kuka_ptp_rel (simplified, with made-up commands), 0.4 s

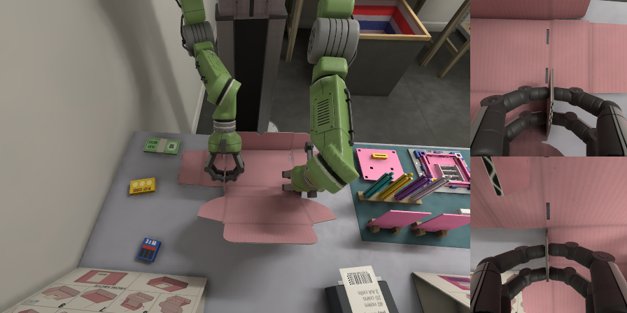R joints -16 -17 32 87 145 80 88, 549 -113 57, 58 -3 -81, 6 100 0, 0, tips 17 -9 130, 18 6 130, -18 5 131, -18 -9 131. L joints -10 50 -1 33 137 128 51, 563 106 45, -35 2 -94, 6 100 0, 0, tips 18 9 129, 18 -6 129, -18 -8 130, -18 7 130. Torso joints 745. Base. Camera 864 -86 661, -55 1 -84, 3 100 -1

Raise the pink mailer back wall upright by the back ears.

R: GRIP(0.3)
R: SET_thumb({thumb_x 1.2, thumb_y -0.4, thumb_z 0.2})
R: SET_index({index_x 0.0, index_y 0.9, index_z 0.9})
R: SET_ring({ring_x 0.0, ring_y 0.0, ring_z -1.0})
L: PTP_REL {A1 -0.17, A2 0.14, A3 -0.07, A4 -0.09, A5 0.08, A6 -0.03, A7 0.19}
L: SET_thumb({thumb_x 0.0, thumb_y -4.2, thumb_z -2.2})
L: SET_index({index_x 0.0, index_y 5.8, index_z -5.1})
L: SET_middle({middle_x 0.0, middle_y 6.0, middle_z -6.0})
L: SET_ring({ring_x 0.0, ring_y -6.3, ring_z -5.8})
